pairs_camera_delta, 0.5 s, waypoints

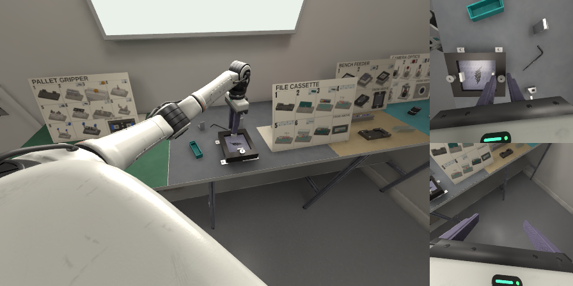R 416 184 85, 30 25 92, 80 45 -38, 128. L 87 -69 688, 0 71 71, -32 -67 67, 31. Base. Head 36 45. Camera 513, 0 -71 -71

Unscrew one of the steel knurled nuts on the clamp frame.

L: position x=+0 y=+0 z=+0 rotation rx=+0.0 ry=+23.4 rz=+23.4 grip=-1 | base forward=+0 left=+0 turn_left=+0.0 | head pan=-0.1 tilt=+0.0
